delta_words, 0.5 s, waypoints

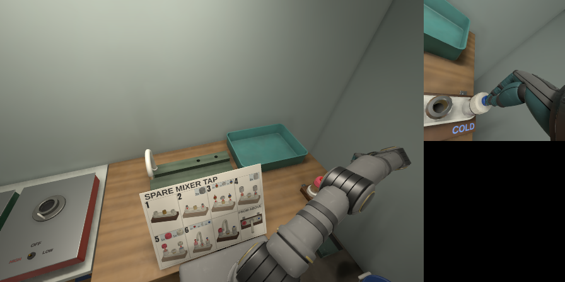R 605 613 484, 0 100 1, 35 -1 94, 0, tips 12 32 106, 14 41 105, 6 36 59. Base. Camera 761, 0 68 73, 100 0 0

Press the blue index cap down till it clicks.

R right 1 up 10 away 2 tipaway 0 open 1t501512496i501494497m500500501 B500500500
